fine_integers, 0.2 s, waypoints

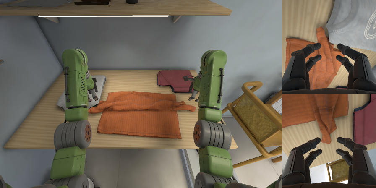R 595 -311 127, 11 -2 -99, 96 -24 12, 42, tips 18 -29 147, 18 29 147, -18 29 147, -18 -29 147. L 597 281 130, 11 2 -99, 96 26 11, 41, tips 18 29 146, 18 -29 147, -18 -29 147, -18 29 147. Base. Head 0 46. Camera 114 0 637, 70 0 -72, 0 -100 0
59477,-31079,12663,24114,18776,1241,4227,1848,-2921,14681,1842,2906,14667,-1842,2858,14681,-1842,-2890,14659,59660,28104,13048,18544,24342,1265,4126,1842,2870,14632,1842,-2856,14653,-1842,-2910,14662,-1842,2889,14657,0,0,0,-9,7997

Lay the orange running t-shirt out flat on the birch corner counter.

61315,-27491,12857,24767,18090,1169,4210,1838,-2841,14662,1842,2892,14671,-1842,2911,14707,-1842,-2946,14686,61491,24595,13047,17714,25029,1111,4107,1842,2841,14693,1842,-2924,14727,-1842,-2900,14668,-1842,2963,14609,-18,-1,0,-9,7993
